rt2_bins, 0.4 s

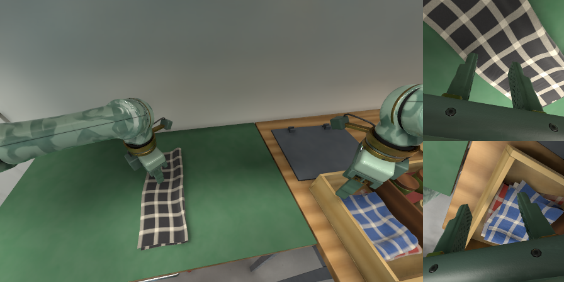R 325 -368 134, -2 -1 -100, 62 -78 0, 57. L 476 101 72, 1 0 -100, -83 -56 -1, 39. Base. Head -10 46. Camera 180 -15 492, 68 -12 -72, -17 -98 0

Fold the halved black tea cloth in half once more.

0 154 171 127 131 125 175 123 98 125 129 128 127 97 155 128 128 128 128 128
